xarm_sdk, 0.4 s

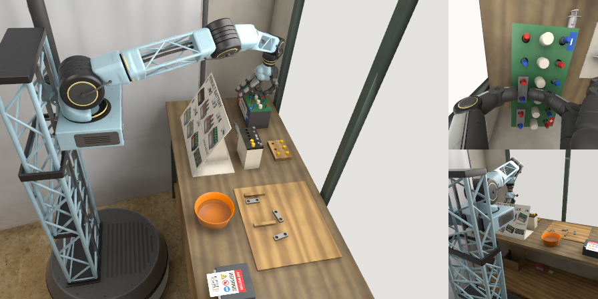R 846 388 134, -6 0 -100, -100 -1 6, 17, tips 0 -22 158, 30 125 157, 0 19 160, -30 122 160. Base. Camera 257 -1061 1168, 20 70 -68, 98 -21 8
arm.set_servo_cartesian([846.1, 388.4, 134.0, 176.8, -0.1, -89.7])
arm.set_gripper_position(97)
arm.move_thumb(0.0, -21.7, 158.0)
arm.move_index(30.3, 125.0, 156.7)
arm.move_middle(0.0, 19.1, 160.5)
arm.move_ring(-30.3, 121.6, 159.8)
base.move(0.0, 0.0, 0.0)

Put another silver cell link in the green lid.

arm.set_servo_cartesian([833.8, 351.3, 165.8, 176.9, 0.4, -95.5])
arm.set_gripper_position(108)
arm.move_thumb(0.0, -22.7, 158.0)
arm.move_index(30.3, 123.9, 157.5)
arm.move_middle(0.0, 19.2, 160.4)
arm.move_ring(-30.3, 125.3, 156.2)
